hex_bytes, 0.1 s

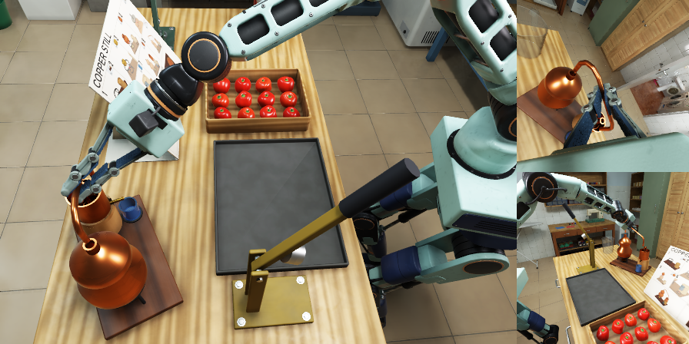R -249 478 302, -70 54 -47, -66 -74 13, 8. Base. Camera 1597, 5 81 58, 100 -6 0

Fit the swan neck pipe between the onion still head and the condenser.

7F681282282885C7BEFFF800800800
